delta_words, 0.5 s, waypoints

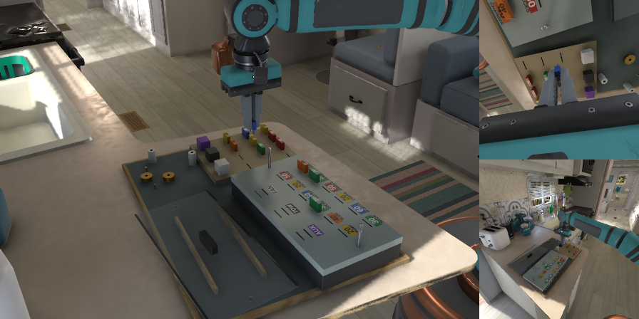R 12 472 938, 0 100 0, -91 0 -42, 7. Camera 608, -1 51 86, 100 3 0

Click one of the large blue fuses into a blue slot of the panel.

R right 78 down 9 near 141 ccw 3 close 7
